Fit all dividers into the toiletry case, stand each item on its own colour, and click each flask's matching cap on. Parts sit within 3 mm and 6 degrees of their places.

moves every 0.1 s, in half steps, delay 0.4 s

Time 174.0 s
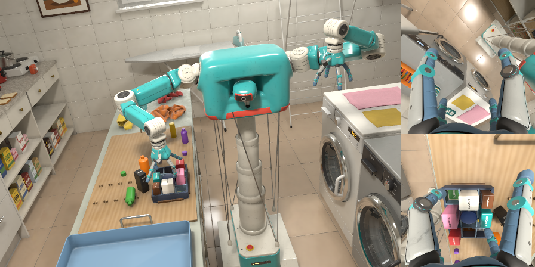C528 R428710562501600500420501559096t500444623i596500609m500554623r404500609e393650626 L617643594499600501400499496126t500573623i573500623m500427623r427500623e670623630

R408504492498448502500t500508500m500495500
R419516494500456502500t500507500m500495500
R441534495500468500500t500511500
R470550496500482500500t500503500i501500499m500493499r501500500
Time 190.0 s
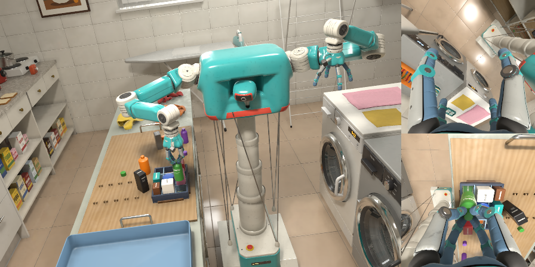C528 R448701564498600499425500566013t500488623i513500623m500514623r487500623e399653617 L617643594499600501400499496126t500573623i573500623m500427623r427500623e670623630

hold
hold
hold
R499502504
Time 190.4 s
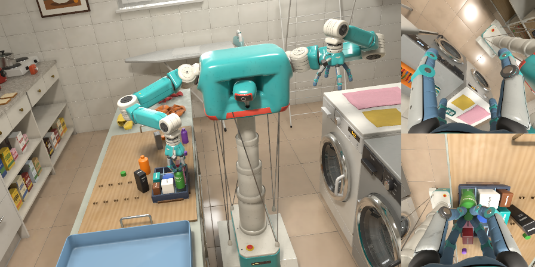C528 R447710564498600498425500566013t500488623i513500623m500514623r487500623e399657618 L617643594499600501400499496126t500573623i573500623m500427623r427500623e670623630

R501508504
R501514504
R500518502
R498524500
R498526500500502500500
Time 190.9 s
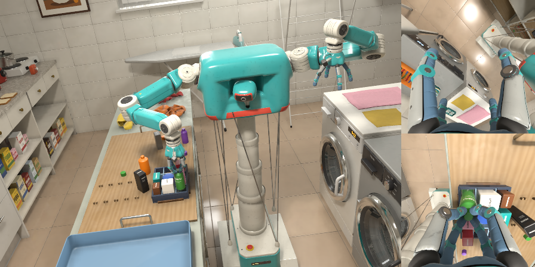C528 R447711564498600498425500566013t500488623i513500623m500514623r487500623e399657618 L617643594499600501400499496126t500573623i573500623m500427623r427500623e670623630

R500522502
R500516502
R500508502
hold
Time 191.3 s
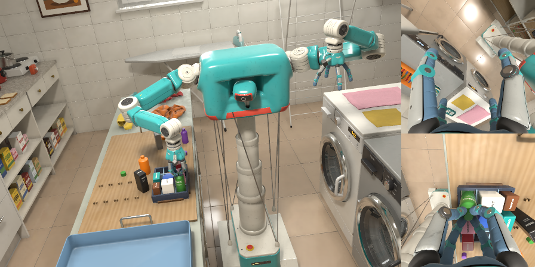C528 R447716564498600498425500566013t500488623i513500623m500514623r487500623e399660618 L617643594499600501400499496126t500573623i573500623m500427623r427500623e670623630

hold
Rt500508496i490500495m500489495r510500495
Rt500503499i496500499m500496499r504500499
Rt500499500i501500500m500501500r499500500
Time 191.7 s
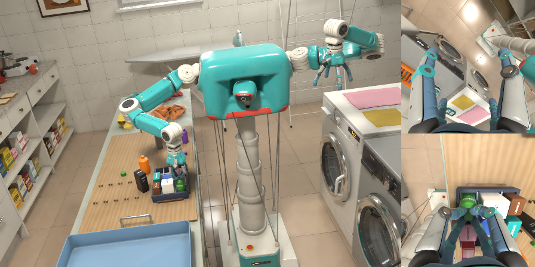C528 R447720564498600498426500567013t500488623i513500623m500514623r487500623e400661619 L617643594499600501400499496126t500573623i573500623m500427623r427500623e670623630

R500498502t500498500i502500500m500502500r498500500
Rt500497499i503500499m500503499r497500499
Rt500496499i504500499m500504499r496500499
Rt500495500i505500500m500505500r495500500
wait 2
Rt500499500
Rt500499500
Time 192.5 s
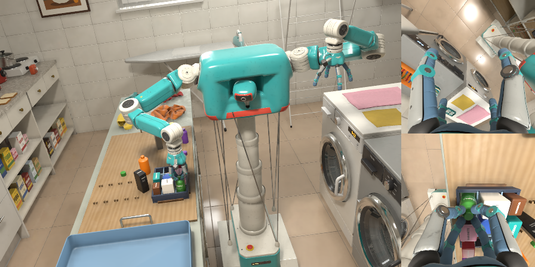C528 R447720564498600498426500567021t500483623i517500622m500518622r483500622e400661619 L617643594499600501400500496126t500573623i573500623m500427623r427500623e670623630

hold
R500494502
R500476502
R498458500
R498456500
R500464502
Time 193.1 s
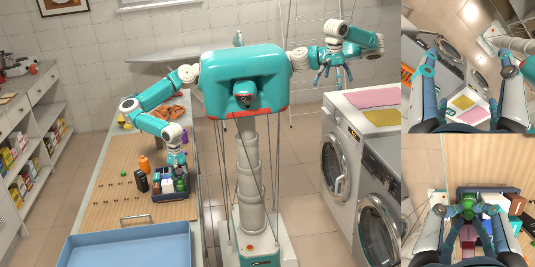C528 R448720565498600498426500567028t500479623i520500623m500521623r480500623e400661619 L617643594499600501400500496126t500573623i573500623m500427623r427500623e670623630

R500478502
hold
hold
hold
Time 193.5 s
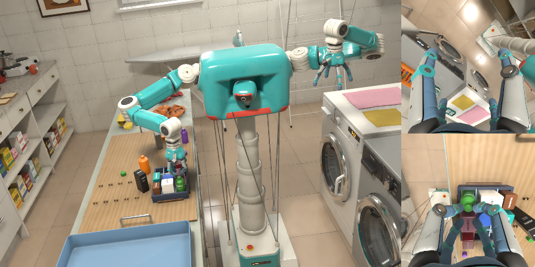C528 R447712564498600498426500567028t500479623i520500623m500521623r480500623e399657618 L617643594499600501400499496126t500573623i573500623m500427623r427500623e670623630

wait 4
B502500500
B507500501
B515500502
R501500496 B523500504
B530500507
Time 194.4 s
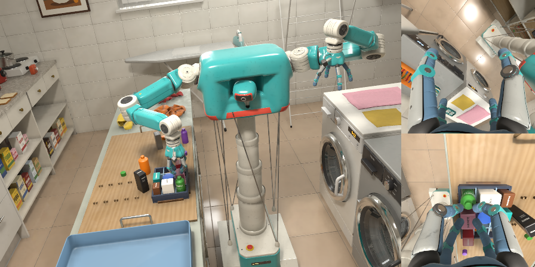C528 R447711564498600498426500567028t500479623i520500623m500521623r480500623e399657618 L617643594499600501400499496126t500573623i573500623m500427623r427500623e670623630

B537501509
B545501509
B551501507
B556502507
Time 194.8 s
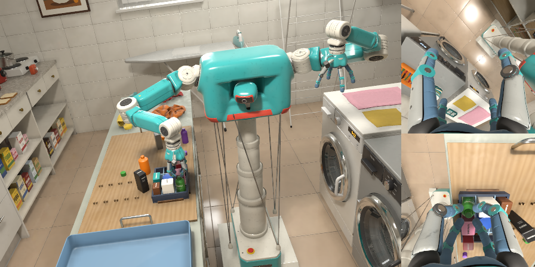C528 R449711554498600498425500566028t500479623i520500623m500521623r480500623e400657607 L618643585499600501400500495126t500573623i573500623m500427623r427500623e671623621

B561502508
B565502505
B568502504
B569502506
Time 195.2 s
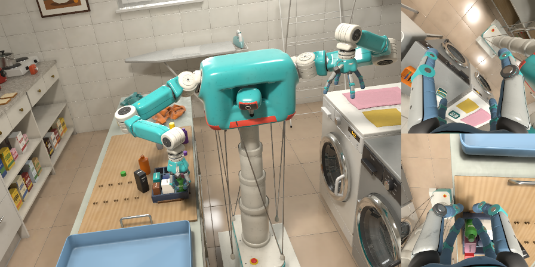C528 R453711529498600498423500564028t500479623i520500623m500521623r480500623e403657581 L621643566499600501400500492126t500573623i573500623m500427623r427500623e674623604

B570503506
B571503505
B569503501
B567503499
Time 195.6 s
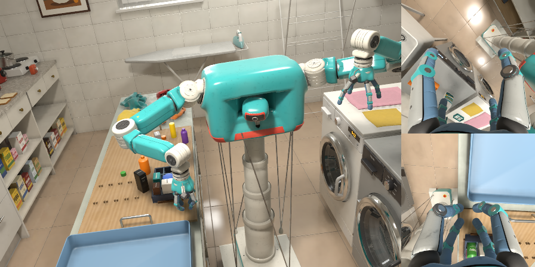C528 R460711497498600498421500561028t500479623i520500623m500521623r480500623e407657547 L626644539499600501401500488126t500573623i573500623m500427623r427500623e677623580

B565502498
B561502496
B556502497
B551502497
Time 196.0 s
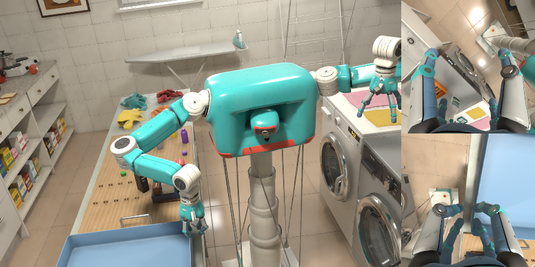C528 R469711464498600498418500558028t500479623i520500623m500521623r480500623e414657511 L633644513499600501401500484126t500573623i573500623m500427623r427500623e682623555

B545502495
B539502494
B532502493
B524502492
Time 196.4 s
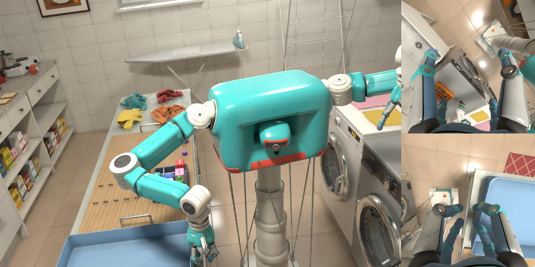C528 R476711437498600498417500556028t500479623i520500623m500521623r480500623e420657484 L639644490499600501402500481126t500573623i573500623m500427623r427500623e687623534

B516502491
B508502490
B502502490
B498502488
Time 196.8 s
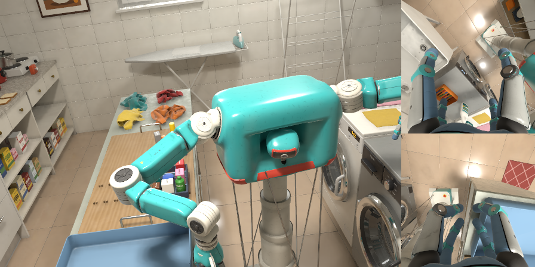C528 R480711422498600498416500555028t500479623i520500623m500521623r480500623e423657468 L642644478499600501402499480126t500573623i573500623m500427623r427500623e690623522

B496501483
B494501476
R498498502 L498498500 B492500468
L498498500 B490499462
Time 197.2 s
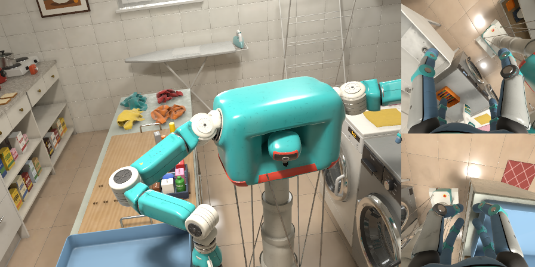C528 R477711423498600498418500557028t500479623i520500623m500521623r480500623e422657470 L641644474499600501401499483126t500573623i573500623m500427623r427500623e690623516

B489498455
B488496446
R498498500 B487495437
L498498498 B486494429
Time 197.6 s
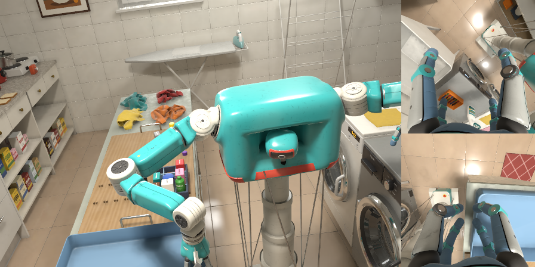C528 R467711434498600498424500565028t500479623i520500623m500521623r480500623e416657486 L635643469499600501400499493126t500573623i573500623m500427623r427500623e688623506

R498498502 B485493421
B484491412
B483490404
B482489396
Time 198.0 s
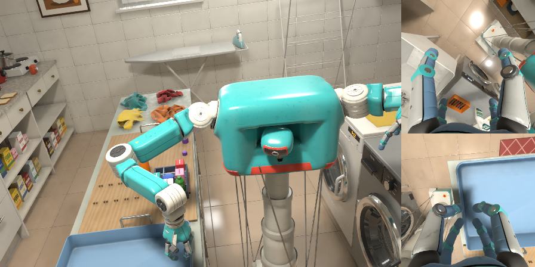C528 R452711454498600498435500576028t500479623i520500623m500521623r480500623e410657513 L623644462500600501400499508126t500573623i573500623m500427623r427500623e681623491

R498498502 B483487392
L498498500500502500500 B483485390
B484483389
B485482389
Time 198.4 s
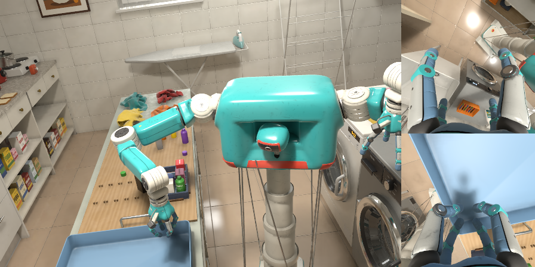C528 R438711483498600499451500587028t500479623i520500623m500521623r480500623e409657549 L608643456500600501404499528126t500573623i573500623m500427623r427500623e670623472

B486480392
B487478395
B488477399
B488475403
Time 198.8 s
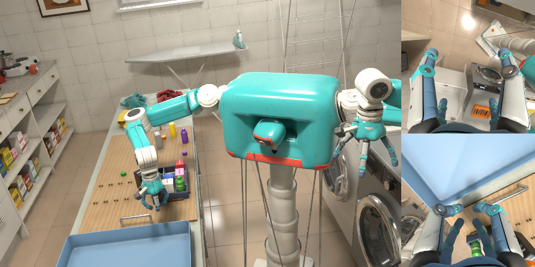C528 R428711518497600499473500596028t500479623i520500623m500521623r480500623e416657590 L587643452500600501414499551126t500573623i573500623m500427623r427500623e651623452

B489473409
B490472416
B491470424
R500498498 L500498500 B492469434
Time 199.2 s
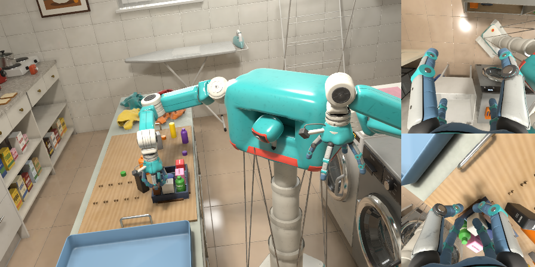C528 R427711550497600500494500600028t500479623i520500623m500521623r480500623e430657622 L567643451500600501427499568126t500573623i573500623m500427623r427500623e630623438

B493467444
L502498500 B495466455
R500498498 L502498500500498500500 B496465468
B497464484
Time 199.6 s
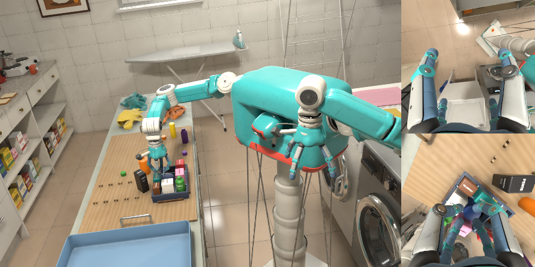C528 R429711574497600500511500599028t500479623i520500623m500521623r480500623e444657644 L551643453500600501439499579126t500573623i573500623m500427623r427500623e611623430

R502496498
hold
hold
R500498500
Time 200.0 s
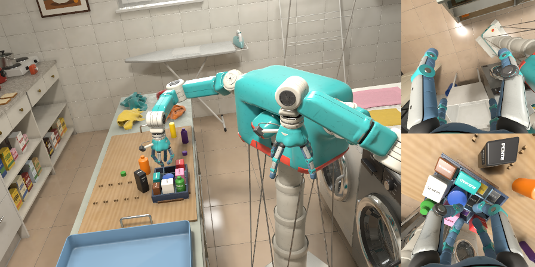C528 R431711585498600501519500598028t500479623i520500623m500521623r480500623e452657654 L542644454501600501445500584126t500573623i573500623m500427623r427500623e601623426

L502498500
hold
hold
hold
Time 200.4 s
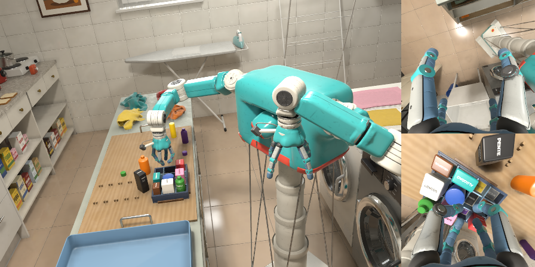C528 R431711586497600501520500598028t500479623i520500623m500521623r480500623e453657655 L542643455500600501446499584126t500573623i573500623m500427623r427500623e600623426

hold
R503496505 B500500500
R506498525500504500500
R507498550500510500500
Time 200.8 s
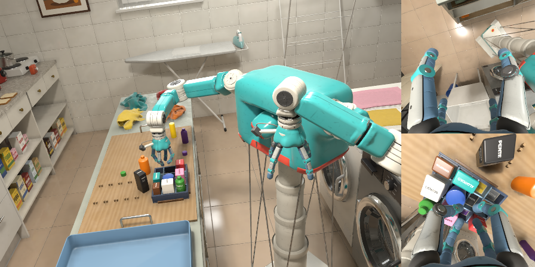C528 R431711585498600501520500598028t500479623i520500623m500521623r480500623e453657654 L542644454500600501445499584126t500573623i573500623m500427623r427500623e600623426

R514498583500514500500 L499498504
R522496606498516500500
R522496608498518498500 L503496503
R516496601500518498500
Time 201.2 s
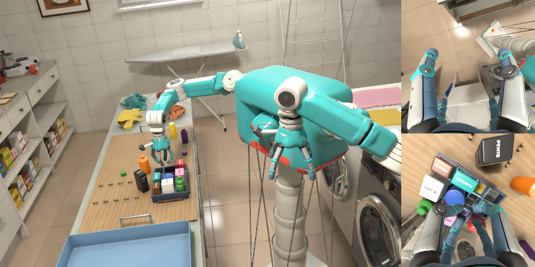C528 R431711589498600501523499597028t500479623i520500623m500521623r480500623e454655658 L542644453501600501445499584126t500573623i573500623m500427623r427500623e601623426

R514498599500516500500 L500498498
R517498603500516500500
R519496604500516500500
R519496602500518500500 L506498501
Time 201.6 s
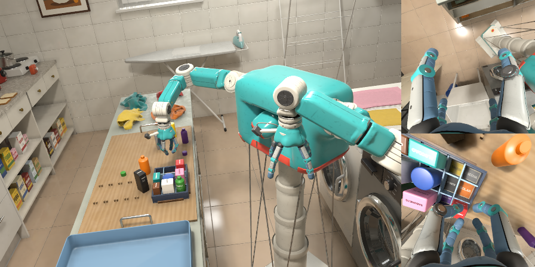C528 R436711612498600500536500593028t500479623i520500623m500521623r480500623e466641676 L542644455500600501445499584126t500573623i573500623m500427623r427500623e600623426

R516496601500518498500 L504498499
R514498601500516500500
R515498603500516500500
R517498605500518500500
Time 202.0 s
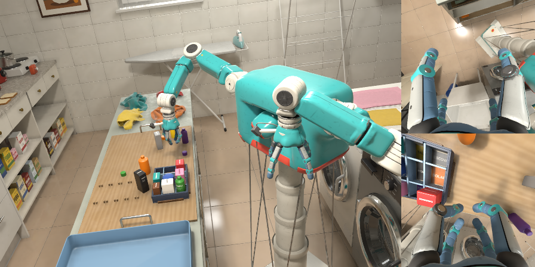C528 R440711635498600501547500588028t500479623i520500623m500521623r480500623e479617681 L542643455500600501445499584126t500573623i573500623m500427623r427500623e600623426

R517500605500518500500
R517502603502516500500
R516504591502514500500
R515508575500512500500
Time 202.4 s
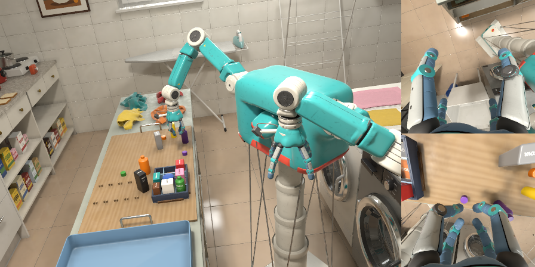C528 R443711658499600500558500581028t500479623i520500623m500521623r480500623e486602677 L542643454500600501445499584126t500573623i573500623m500427623r427500623e600623426

R510514555500508500500
R505516534500506500500
R503512516
hold
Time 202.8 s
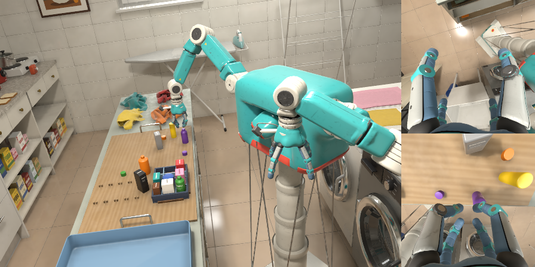C528 R447713677499600500567500574028t500479623i520500623m500521623r480500623e489600677 L542643454500600501445499584126t500573623i573500623m500427623r427500623e600623426

hold
hold
hold
R500500502
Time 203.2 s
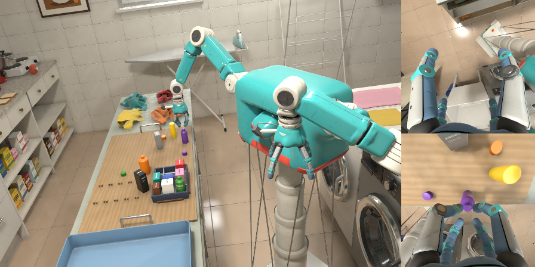C528 R447715682499600500569500572028t500479623i520500623m500521623r480500623e488602679 L542643454500600501446499584126t500573623i573500623m500427623r427500623e600623426

R502514500500500498500
R503530497499500496500t500504500i496500500m500497500r503500500
R502534498499500496500t500505500m500496500r504500500
R500528498t500505500i495500500m500496500
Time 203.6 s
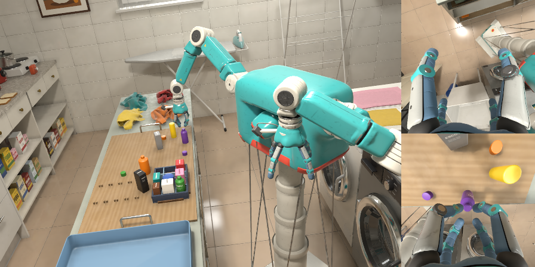C528 R447715682499600500569500572028t500479623i520500623m500521623r480500623e488602679 L542643454500600501446499584126t500573623i573500623m500427623r427500623e600623426

R500516500t500505500i495500500m500495500r504500500
Rt500505500i495500500m500496500r504500500
Rt500505500i495500500m500495500r504500500
Rt500499500i494500500m500499500r505500500
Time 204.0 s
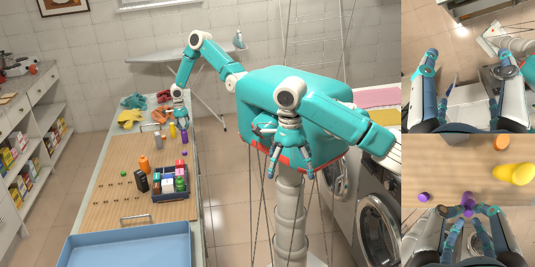C528 R448722681502600500569499572020t500484623i517500623m500518623r483500623e485608680 L542643455500600501446499584126t500573623i573500623m500427623r427500623e600623426

R502494500t500503498i495500498m500495498r504500498
R502472500t500508496i490500494m500490495r510500495
R501446496t500512494i485500490m500485491r515500491
R501422475
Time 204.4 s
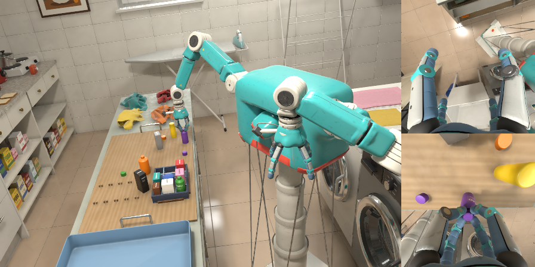C528 R448723681502600500569499572015t500486624i514500624m500515624r485500624e485608680 L542643454500600501445499584126t500573623i573500623m500427623r427500623e600623426

R500412455i484500491m500486492e536444480
R499424433t500510495
R499444414500498500500m500487493
R499462402
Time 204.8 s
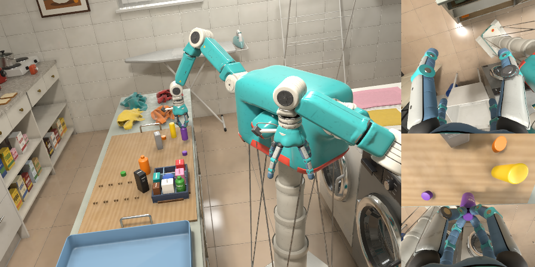C528 R448713679502600500569499572013t500488623i513500623m500514623r486500623e489600678 L542643455500600501445500584126t500573623i573500623m500427623r427500623e600623426

R497476396
R499488396
R501496395
R501498393
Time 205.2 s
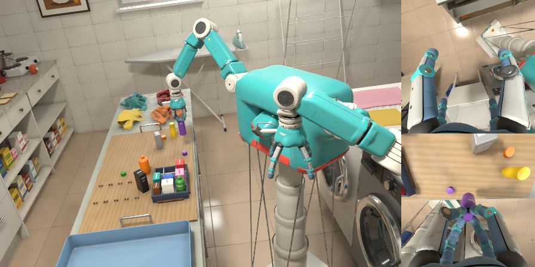C528 R447700661501600501568499573013t500488623i513500623m500514623r486500623e493592673 L542643454500600501446500584126t500573623i573500623m500427623r427500623e600623426

R500498398498498500500
R500498416
R500498436e469580538
R501496449500500498500
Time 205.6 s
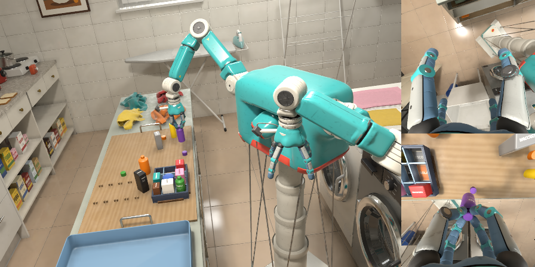C528 R447699638501600501568498573013t500488623i513500623m500514623r486500623e486595671 L542643454500600501446499584126t500573623i573500623m500427623r427500623e600623426

R499496451e466666551
R499498441e456688522
R501498420e439668477 Le502500500
R500498410500498500500i485500492r516500491e434616443
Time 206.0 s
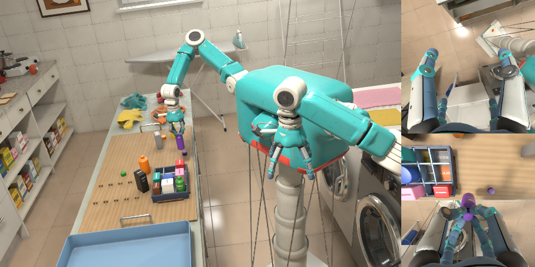C528 R447699623501600501567498574013t500488623i513500623m500514623r486500623e479614679 L542644454500600501446499584126t500573623i573500623m500427623r427500623e600623426

R502498407e434574423
R503498413
R502498434500498500500
R499496459
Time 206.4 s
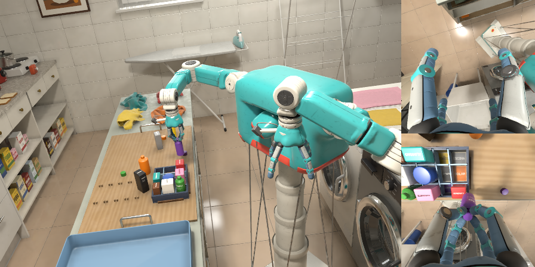C528 R446699607501600500568499574013t500488623i513500623m500514623r486500623e467648676 L542643454500600501446499584126t500573623i573500623m500427623r427500623e600622426

R502496483
R503498497
hold
hold
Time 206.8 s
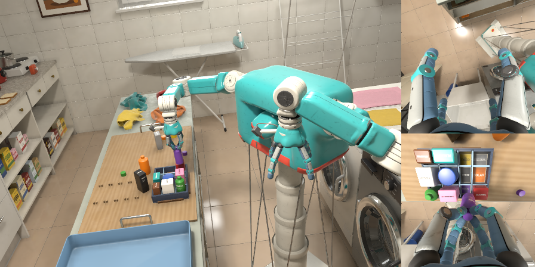C528 R446699592501600501567499574013t500488623i513500623m500514623r486500623e457657662 L542644454500600501445499584126t500573623i573500623m500427623r427500623e600623426

R500510502498500502500
R498526502499500504500
R498542502499500504500
R500550502
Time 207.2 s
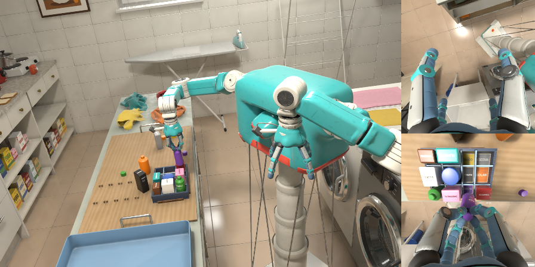C528 R446699591501600501567499574013t500488623i513500623m500514623r486500623e457657662 L542643454500600501446499584126t500573623i573500623m500427623r427500623e600623426

R502544502
R502530500
R502514502i485499492m499488494r516499491
hold
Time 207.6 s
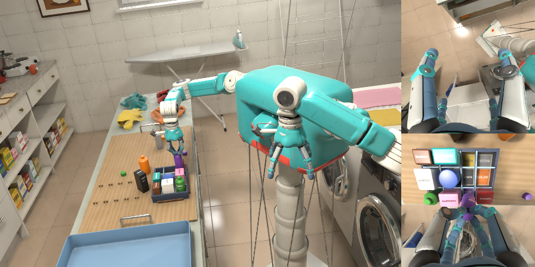C528 R446708592499600500567501574013t500488623i513500623m500514623r486500623e459661663 L542643454500600501446499584126t500573623i573500623m500427623r427500623e600623426

hold
Ri485499492m499488494r516499491
R500498500i485499491r516499490
hold
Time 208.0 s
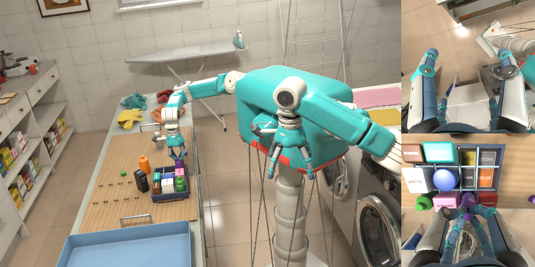C528 R446712592499600500567501574013t500488623i513500623m500514623r486500623e459663663 L542643454500600501446499584126t500573623i573500623m500427623r427500623e600623426

R500500500
R500504500502502500500i486499493m499487494r515499492
R502510500
R502516500
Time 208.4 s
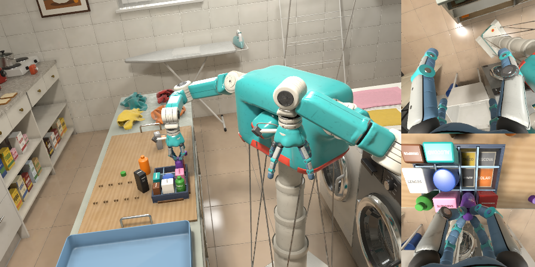C528 R446712592499600500567501574012t500488623i512500623m500514623r487500622e459663663 L542643454500600501446499584126t500573623i573500623m500427623r427500623e600623426

R502522502
R502528502
R500526500
R500520500
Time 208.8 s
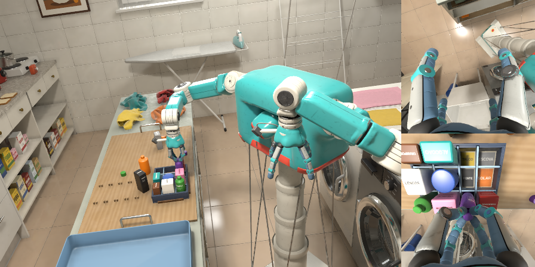C528 R446715592499600501567500574012t500488623i512500623m500514623r487500622e459664662 L542644454500600501446499584126t500573623i573500623m500427623r427500623e600623426

R502512502
R502504502
hold
hold
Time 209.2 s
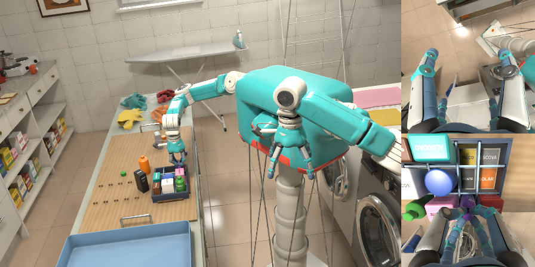C528 R446721592499600501567500574012t500488623i512500623m500514623r487500622e460667662 L542643454500600501446499584126t500573623i573500623m500427623r427500623e600623426

Rt500507496i490499495m499490495r511499494
Rt500503498i496500498m500497498r504500498
Rt500499500i501500500m500501500r499500500
Rt500498500i502500500m500502500r498500500
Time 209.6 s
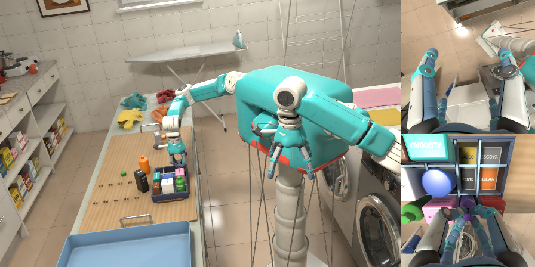C528 R446722592499600501567500574012t500488623i512500623m500514623r487500622e461668662 L542643454500600501445499584126t500573623i573500623m500427623r427500623e600623426

Rt500497500i503500500m500503500r497500500
Rt500496500i504500500m500503500r497500500
Rt500497500i503500500r497500500
Rt500498500r499500500
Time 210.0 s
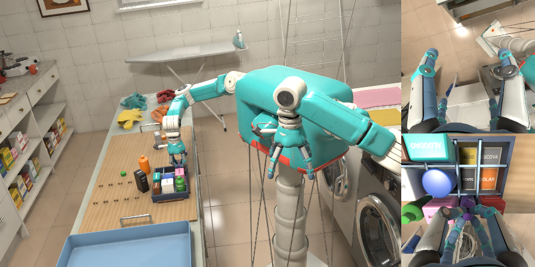C528 R446722592499600501567500574016t500486623i514500623m500516623r485500623e461668662 L542643454500600501445499584126t500573623i573500623m500427623r427500623e600623426

Rt500499500i501500500
Rt500499500i501500500
hold
hold
